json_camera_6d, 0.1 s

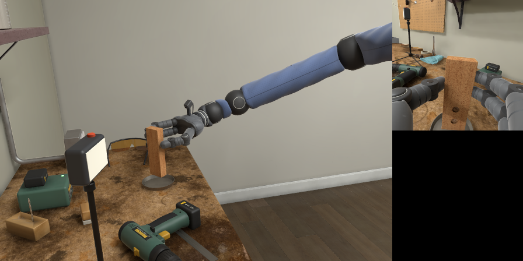R -113 33 1082, -64 36 -68, -76 -21 61, 42, tips 0 -30 175, 15 34 177, -15 33 178. Camera 1393, -5 -95 -31
{"arm": {"position": [-0.113, 0.033, 1.082], "rotation": [-0.077, -0.909, -0.409, -0.761, -0.211, 0.614], "gripper": 0.042, "thumb": [0.000, -0.030, 0.175], "index": [0.015, 0.034, 0.177], "middle": [-0.015, 0.033, 0.178]}}

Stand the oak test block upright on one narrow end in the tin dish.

{"arm": {"position": [-0.113, 0.040, 1.083], "rotation": [-0.076, -0.910, -0.408, -0.761, -0.212, 0.614], "gripper": 0.027, "thumb": [0.000, -0.002, 0.165], "index": [0.015, 0.016, 0.172], "middle": [-0.015, 0.003, 0.168]}}
